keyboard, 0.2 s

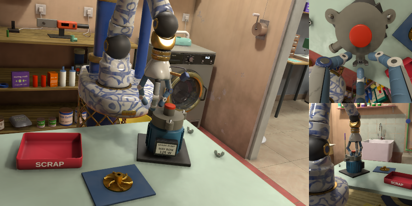R 44 334 872, -1 100 -1, -85 -1 -53, 39, tips 0 -28 147, 24 14 146, -24 14 147. Base. Camera 486, 5 35 93, 99 -14 0

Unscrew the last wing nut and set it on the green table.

> d1 f1 s1 q4 x8 thumb 0 6 -1 index -4 -2 0 middle 4 -3 1
